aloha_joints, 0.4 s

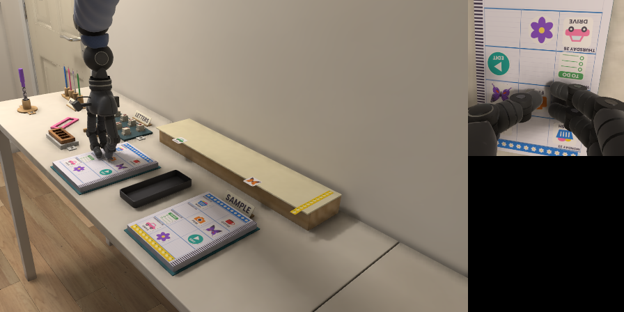R joints 97 9 -118 97 -70 6 77, 692 35 -13, -5 -13 -99, -18 98 -12, 8, tips 0 -16 177, 15 14 179, -15 14 178. Torso joints 787. Camera 380 -1062 530, 51 74 -44, 84 -55 5
[1.692, 0.158, -2.057, 1.698, -1.230, 0.100, 1.341, 0.05, 0.000, -0.016, 0.177, 0.015, 0.014, 0.179, -0.015, 0.014, 0.178, 0.787]

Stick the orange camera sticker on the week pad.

[1.693, 0.169, -2.059, 1.702, -1.230, 0.099, 1.332, 0.05, 0.000, -0.016, 0.177, 0.015, 0.015, 0.178, -0.015, 0.016, 0.179, 0.787]
